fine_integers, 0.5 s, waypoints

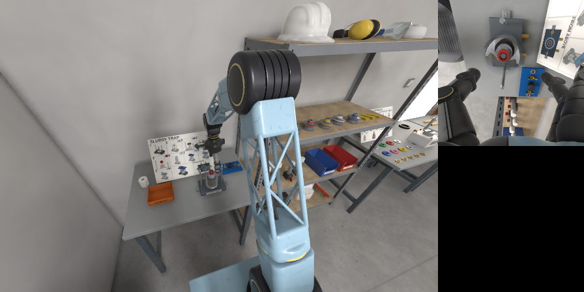R 689 16 1011, 1 0 -100, 100 0 1, 115, tips 0 -70 176, 30 122 160, 0 68 178, -30 122 159. Camera 23 179 1656, 76 -22 -61, -28 -96 0
68902,1588,101094,22141,22158,65,11531,0,-7032,17592,3034,12178,15962,0,6829,17835,-3034,12198,15946

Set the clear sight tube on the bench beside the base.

67307,3736,98638,22171,22212,41,11604,0,-7110,17583,3034,12571,15572,0,6874,17829,-3034,12506,15645
